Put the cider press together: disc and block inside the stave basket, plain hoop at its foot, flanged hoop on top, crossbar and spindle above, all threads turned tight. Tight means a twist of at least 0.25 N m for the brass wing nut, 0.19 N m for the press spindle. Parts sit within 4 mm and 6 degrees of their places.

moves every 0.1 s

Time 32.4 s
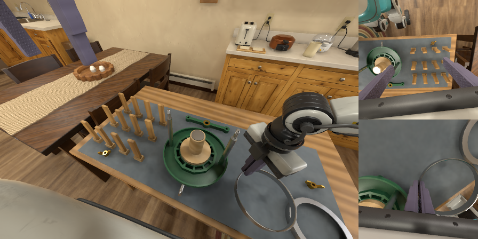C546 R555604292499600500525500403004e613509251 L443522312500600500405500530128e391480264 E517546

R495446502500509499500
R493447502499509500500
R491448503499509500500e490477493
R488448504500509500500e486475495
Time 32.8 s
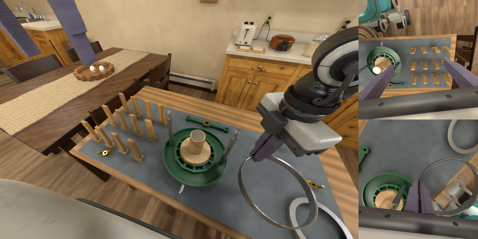C546 R552580293500600500511500401004e610499246 L443522312500600500405500530128e391480264 E517546

R484449506500509500500e482476499
R479452508499509500500
R474455509499509500500
R468459511500509500500
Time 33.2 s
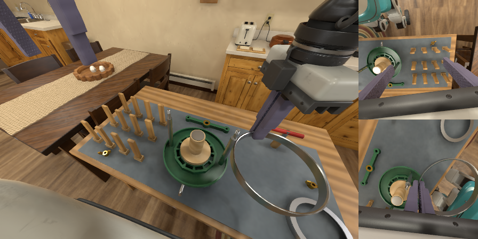C546 R543558296500600500497500400004e600489248 L443522312500600500405500530128e391480264 E517546

R463464513500509500500
R459471516500509500500e458483515
R459477521500509500500e456487516
R472482532500509500500
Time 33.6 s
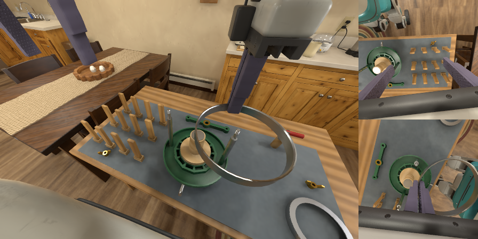C546 R526545304500600500482500402004e582482255 L443522312500600500405500530128e391480264 E517546

R488488542500509501500
R502507544501510501500
R508526539501510500500
R508540529501509500500
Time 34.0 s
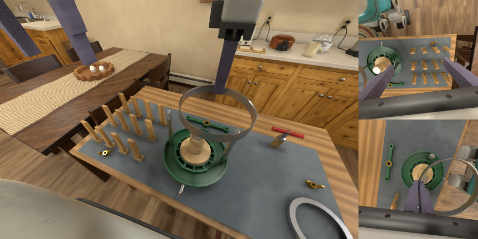C546 R524547321500600500468500405004e572487264 L443522312500600500405500530128e391480264 E517546

R505548520500509500500e502517513
R504552512500509500500e503516511
R502553508500509500500e504517510
R502553505500509501500e504519511
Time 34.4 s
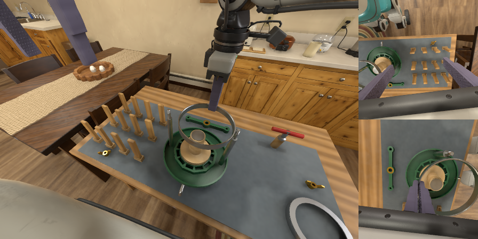C546 R526570328501600500455501411004e573495270 L443522312500600500405500530128e391480264 E517546

R501552503500509501500e503519511
R501551502500509500500e501519511
R500550500499508500500e499519511
R500545499499507501500e498518510
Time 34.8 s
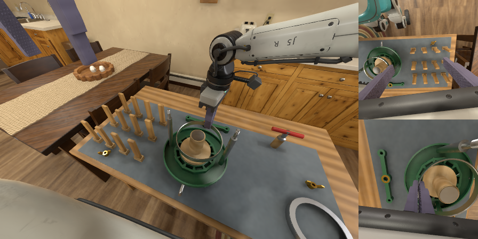C546 R526593329501600500443500418004e573503275 L443522312500600500405500530128e391480264 E517546

R500537500500506501500e498516508
R500527500500504500500
R500519499
R500510500
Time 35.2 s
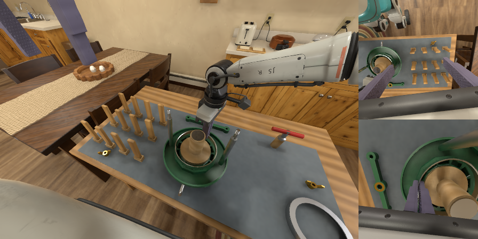C546 R526607329501600500438501422004e572509278 L443522312500600500405500530128e391480264 E517546

hold
hold
hold
hold
R500499500499500501500
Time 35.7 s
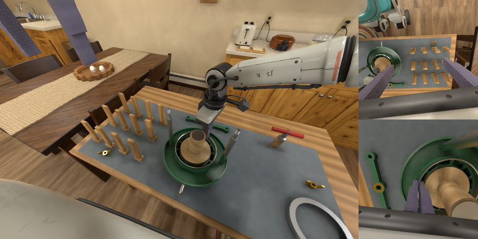C546 R526608329500600500438500421004e572509278 L443522312500600500405500530128e391480264 E517546

R500501500
R500504500498500501500
R500505500
R499505500500500501510
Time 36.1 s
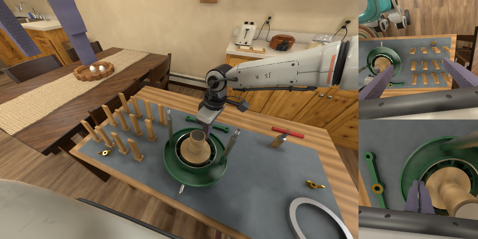C546 R526609329499600499438499422004e572511279 L443522312500600500405500530128e391480264 E517546

R500503500500500500508
hold
hold
hold
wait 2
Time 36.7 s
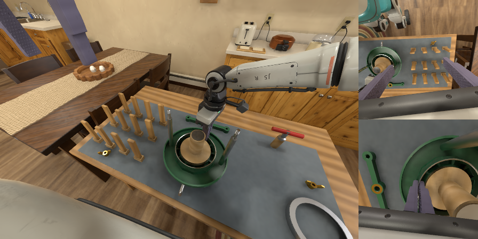C546 R526610329499600499438499422003e572511279 L443522312500600500405500530128e391480264 E517546

hold
hold
hold
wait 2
R500491500
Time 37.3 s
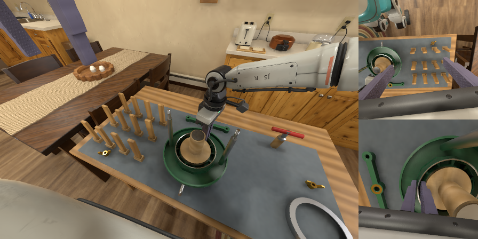C546 R526610329499600498438498422012e572512279 L443522312500600500405500530128e391480264 E517546

R500480500
R503470498
R507465495
R516463489
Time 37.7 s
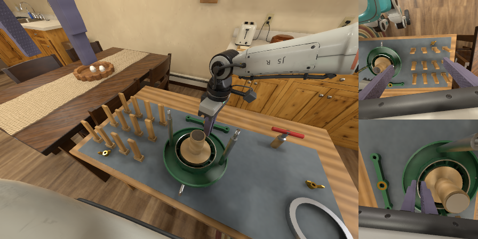C546 R528598328499600499438499421012e575505276 L443522312500600500405500530128e391480264 E517546

R526463483
R534468478500500500500e531476472
R538474475e533479469
R540477473
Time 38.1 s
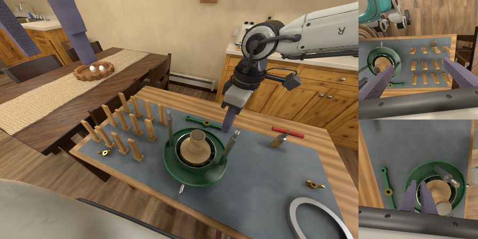C546 R542584319499600500438499421012e588495264 L443522312500600500405500530128e391480264 E517546

R541479473
R542481472
R542481472
R542481473e528496461
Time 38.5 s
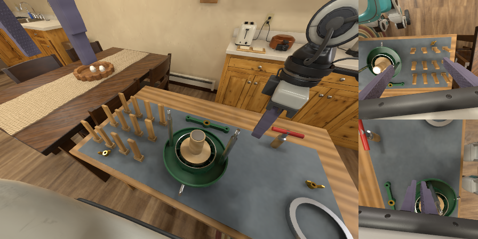C546 R560574307499600500438499421012e604492247 L443522312500600500405500530128e391480264 E517546

R542481473500500499500
R541480473
R542480473e527515463
R542480472
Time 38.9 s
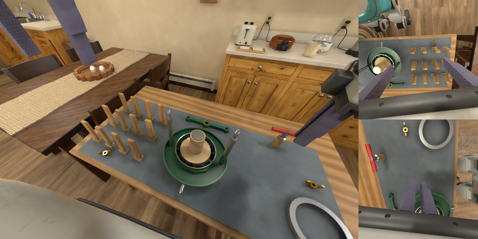C546 R578566295499600501438500421012e616495229 L443522312500600500405500530128e391480264 E517546

R542481473
R538482475
R534484478
R528487483
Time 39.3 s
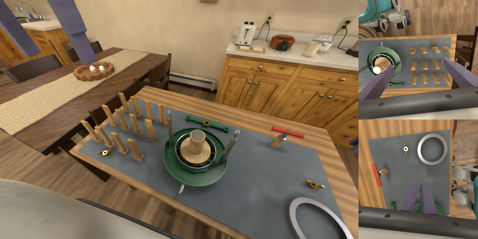C546 R594558283499600500438500421012e623502215 L443522312500600500405500530128e391480264 E517546

R521490487
R512495493
hold
R501500500
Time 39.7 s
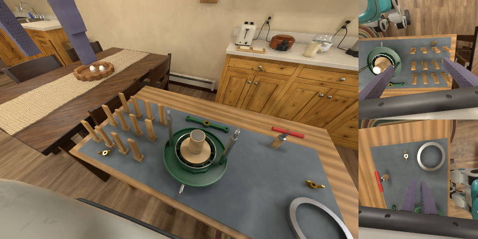C546 R600555280499600500438500421012e625504211 L443522312500600500405500530128e391480264 E517546

hold
hold
hold
L498500500500498499500
L495499501501497499500
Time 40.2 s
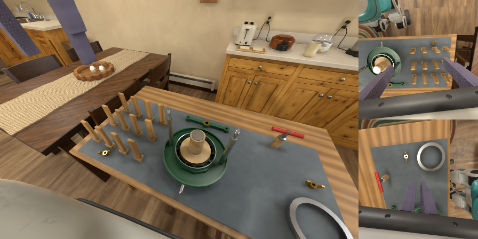C546 R600555280500600500438500421012e625504211 L443522312501600500404501529128e390480264 E517546

L492499501501495498500
L490499500501494497500
L488499500501493496500e489506490
L487499501502491496500
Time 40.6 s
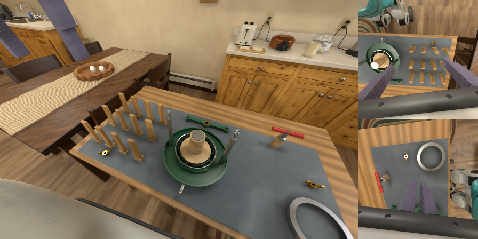C546 R600555280500600500438500421012e625504211 L438522312505600502402505520128e386483261 E517546

L486500500502489495500
L484501500501488494500e485514489
L483502501501488493500e484516488
L483503501501488492500e483518489
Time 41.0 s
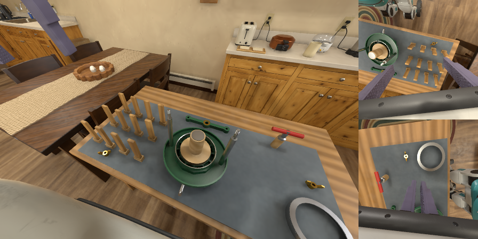C546 R600555280500600500438499421012e625504211 L432522313514599506401514503128e379489257 E517546

L483504500500487491500e483521490
L484506500499487491500e483524491
L486508501499487490500e484526493
L489510502498487489500e484528495
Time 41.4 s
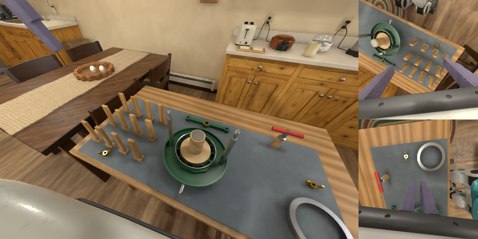C546 R600555280500600500438499421012e625504211 L425525313527596510406529483128e372500253 E517546

L492511502497488489500
L495512503497489489500
L500513504496490489500
L505513505495491489500e492530509
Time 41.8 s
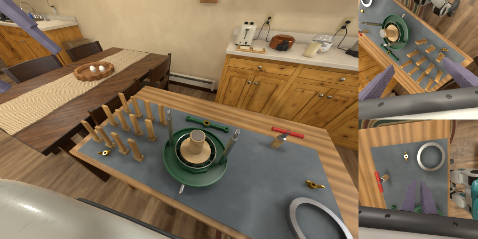C546 R600555280500600500438500421012e625504211 L423530314543590511417544466128e366514253 E517546

L509512506495493490500e494531513
L514511507494494490500e497530518
L519510507494495491500e500528523
L523508507494497493500e502525525
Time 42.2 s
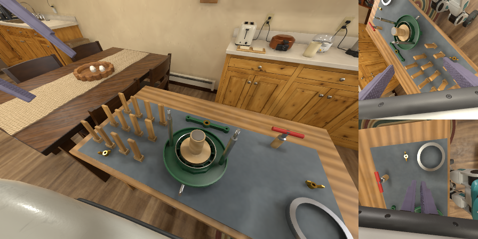C546 R600555280500600500438500421012e625504211 L429535317555583508428552454128e364527261 E517546

L527506506494499494500e505519528
L530504504494499495500e508516529
Re500500499 L532503503494499498500e511511530
L532502502494500500500e513505529
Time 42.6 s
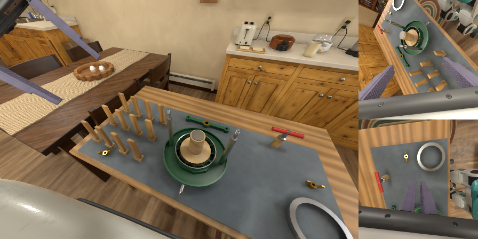C546 R600555280500600500438500421012e625504211 L441537319561580502433552447128e368535273 E517546

Re500500500 L534502499494500502500e514498529
L531505497493499504500e514494524
R500500500 L526506496493498506500e513492521
L522508495494497508500e512486517
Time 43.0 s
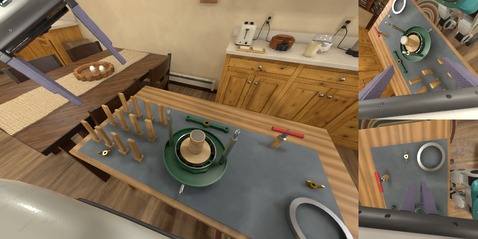C546 R600555280500600500438500421012e625504211 L455539318555583494431542441128e374532286 E517546

L519509495495496509500e510485513
L515510494495495509500e510485511
L511510495495494510500e510482509
L508509496496494511500e508480506
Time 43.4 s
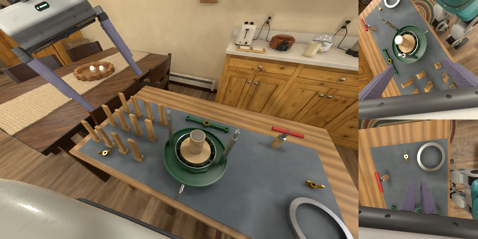C546 R600555280500600500438500421012e625504211 L462543316543590491430526433128e379525291 E517546

L505509496498493511500e508480504
L503509497499493511500e507481502
L500508498499492510500e507481501
L498507499499492510500e506481499
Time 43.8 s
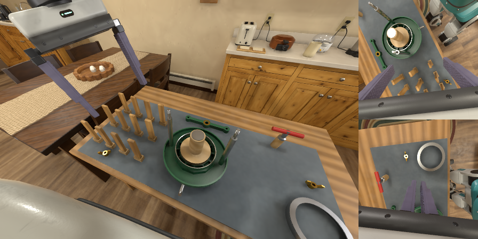C546 R600555280500600500438500421012e625504211 L463547314528596492435513425128e382516292 E517546

L496507499500492510500e506481498
L495505500500491509500e505482496
L493504501501491508500e504483495
L492504501501492508500e504484495
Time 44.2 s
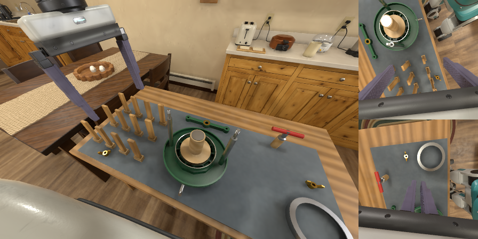C546 R600555280500600500438500421012e625504211 L461550314515599495445504417128e385508291 E517546

L492503501501492507500e504485495
L493502501501493506500e503487494
L493502501502494506500e503489495
L493501501502494505500e502491495
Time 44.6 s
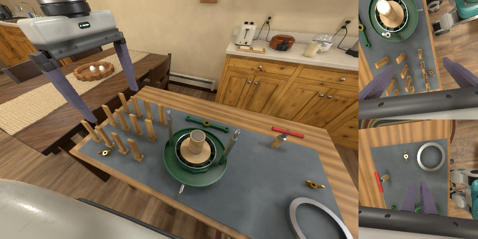C546 R600555280500600500438499421012e625504211 L457551315505600498454501411128e386502289 E517546

L494501501501495504500e501492495
L495501501500496503500e501494496
L496500500500497502500e501495497
L498500500
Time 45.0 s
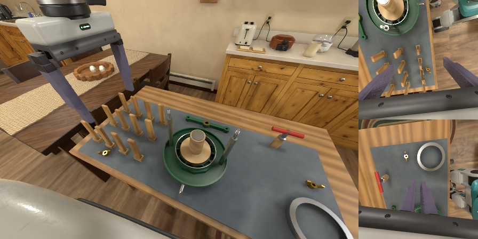C546 R600555280500600500438500421012e625504211 L455551315500600499460500408128e387499287 E517546

hold
L500500500501500500500
hold
L500500500500500500500
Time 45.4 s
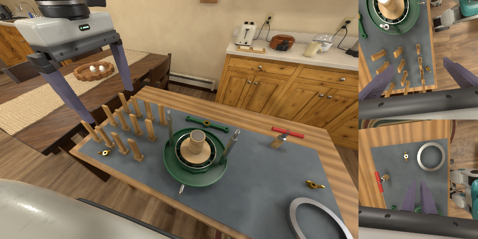C546 R600555280500600500438500421012e625504211 L455551315500600500460500408128e387499287 E517546

hold
L500506500
L500515500
L500525500
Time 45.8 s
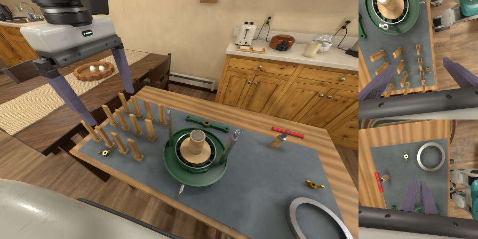C546 R600555280500600500438500421012e625504211 L455554315500600500460500408128e386500287 E517546

L500532500500500500460
L500539500500500500460
L500544500500500500460e496513505
L500543500e496512504
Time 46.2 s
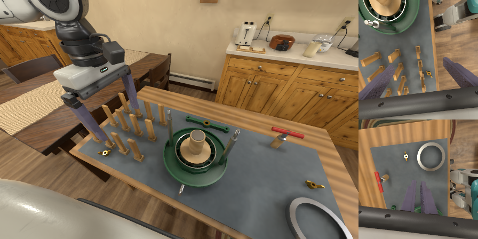C546 R600555280500600500438500421012e625504211 L455571315500600500460500408127e385506289 E517546

L500538500e497514505
L500530500500500500460e497517507
L500523500500500500460
L500515500500500500460
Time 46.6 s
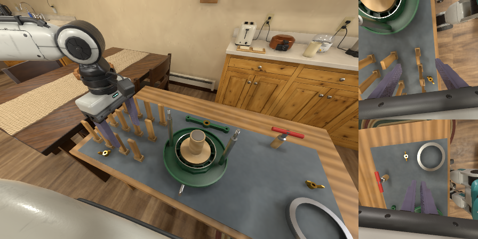C546 R600555280500600500438500421012e625504211 L455586315500600500460499408088e384512292 E517546

L500506500501500500460
L500500500500500500460
L500499500500500500473
hold
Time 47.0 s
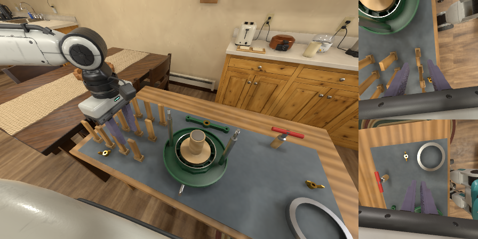C546 R600555280500600500438500421012e625504211 L455587315500600500460500408048e384513292 E517546

hold
hold
hold
hold
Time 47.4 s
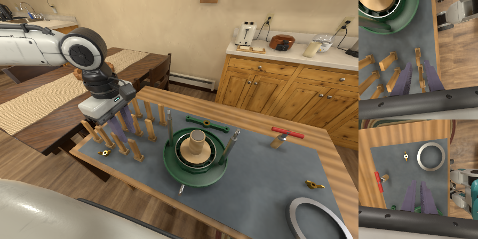C546 R600555280500600500438500421012e625504211 L455587315500600500460500408032e384512292 E517546

L500510500
L501520500
L501526500
L500526500e499517506
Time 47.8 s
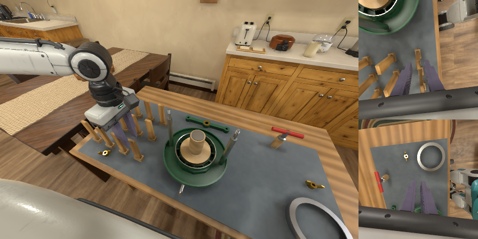C546 R600555280500600500438500421012e625504211 L455594315500600500460500408032e384515294 E517546

L500522500e499515505
L500516500
L500508500
hold
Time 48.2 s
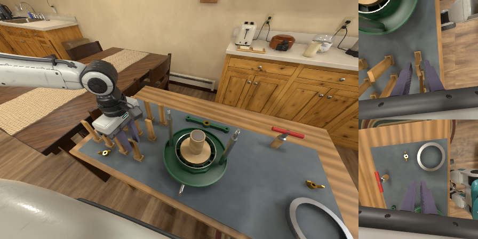C546 R600555280500600500438500421012e625504211 L455601315500600500460500408032e384519296 E517546

hold
L500500500500500500468
hold
hold
hold
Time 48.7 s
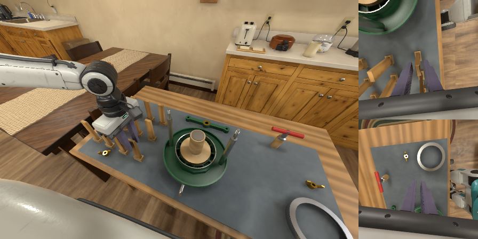C546 R600555280500600500438500421012e625504211 L455602315500600500460500408018e384519296 E517546

hold
hold
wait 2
L500490500
L500480500500501500500
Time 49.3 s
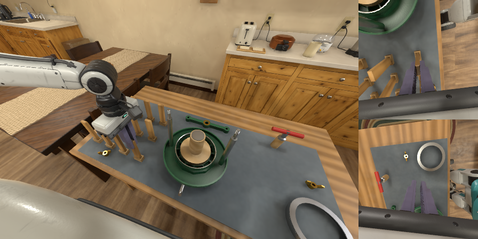C546 R600555280500600500438500421012e625504211 L455600315500600500460500408010e384519295 E517546

L501475500500505500500
L502474500500511500500
L506475499500515500500
L510477498500518500500
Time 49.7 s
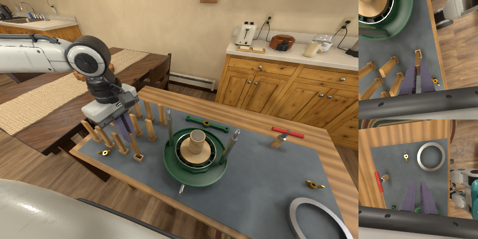C546 R600555280500600500438500421012e625504211 L456589315500600500447500415010e384516294 E517546

L514478498500519500500e511485505
L517480497500519500500e514484507
L519483496500518500500e516486508
L521486496500518500500e517487509
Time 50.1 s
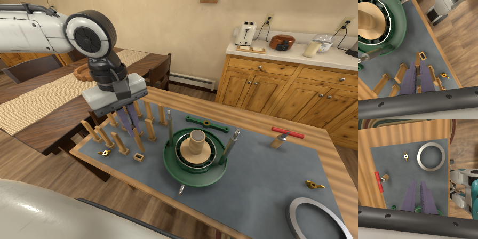C546 R600555280500600500438500421012e625504211 L464580313500600500425500434010e390509297 E517546

L522488496499519500500
L523489496499519500500
L524490496500518499500
L524491496500518499500
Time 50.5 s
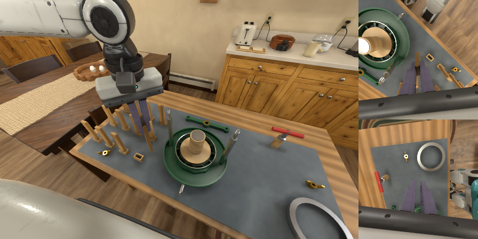C546 R600555280500600500438500421012e625504211 L474575311500600500409500458010e399504302 E517546

L524491498500519500500
L524491500500519500500
L524491503500518499500
L523491506500518499500e523494507
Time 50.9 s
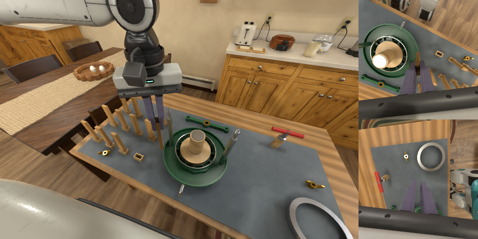C546 R600555280500600500438500421012e625504211 L484571311500600500401500486010e409502306 E517546

L522491509500519500500e522494506
L521491511500519500500
L520493514500518500500
L519497516501518499500
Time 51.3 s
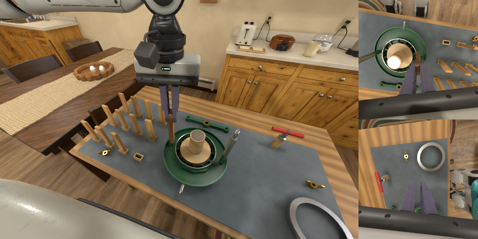C546 R600555280500600500438500421012e625504211 L494567316499600499401499514010e419500309 E517546

L515507513501519499500
L511517510500518500500
L506524506500512500500
L502528502501505500500e501509505
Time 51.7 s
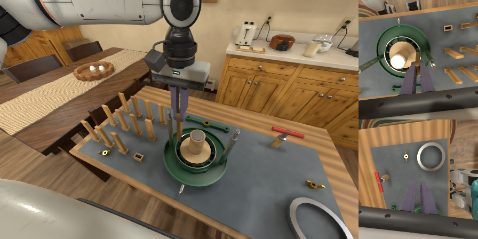C546 R600555280500600500438500421012e625504211 L499573321499600499408500538010e425505313 E517546

L500525500
L499519499500500499500
L499511500
L500504500500500500500
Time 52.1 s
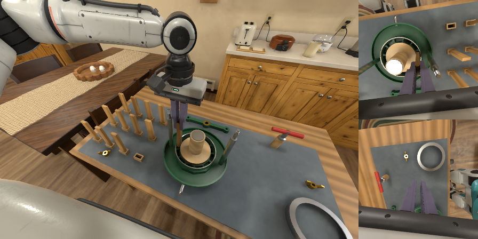C546 R600555280500600500438500421012e625504211 L499582321500600500408500539010e424508314 E517546

hold
hold
hold
L500501500
L500504500
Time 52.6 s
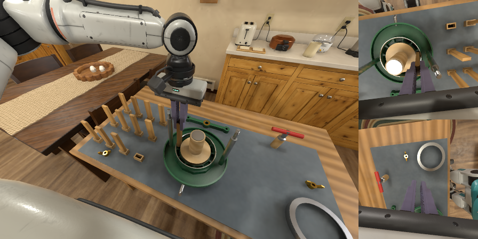C546 R600555280500600500438500421012e625504211 L499582321500600500408500539010e424509314 E517546

L500505500
L500505500
L500505500
L500505500
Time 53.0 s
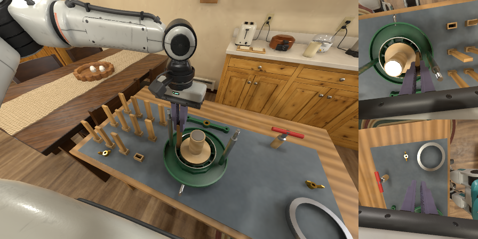C546 R600555280500600500438500421012e625504211 L499585321500600500408500539010e424510315 E517546

L500505500
L500506500
L500506500
L500505500
